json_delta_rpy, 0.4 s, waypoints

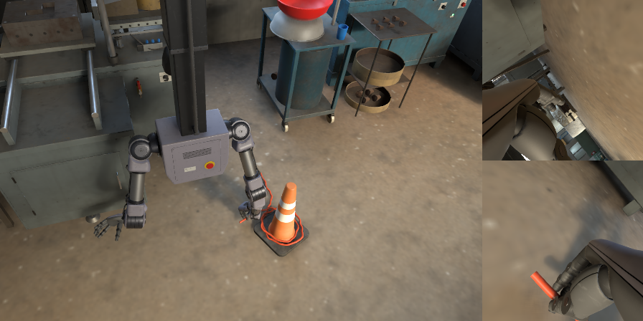R 79 -314 46, -12 -13 -99, 87 47 -16, 9, tips 15 30 126, 21 55 127, 5 53 127, -11 49 123, -28 48 109. L 33 486 257, -82 55 -15, -57 -80 19, 96, tips 15 12 123, 26 -105 124, 5 -106 125, -16 -106 122, -40 -102 103. Base. Camera -1182 218 2003, 64 -25 -72, -32 -95 4

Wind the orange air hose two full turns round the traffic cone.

{"right": {"position": {"x": -44.0, "y": 8.1, "z": 13.6}, "rotation": {"roll": -1.3, "pitch": 2.6, "yaw": 7.6}, "grip": 0.00, "thumb": {"thumb_x": 2.1, "thumb_y": 30.3, "thumb_z": -10.8}, "index": {"index_x": -0.9, "index_y": -16.1, "index_z": -6.0}, "middle": {"middle_x": 0.0, "middle_y": -9.1, "middle_z": -4.9}, "ring": {"ring_x": -0.1, "ring_y": -4.3, "ring_z": -1.7}, "little": {"little_x": -0.2, "little_y": -0.2, "little_z": -0.1}}, "left": {"position": {"x": -0.7, "y": -0.3, "z": -0.2}}}
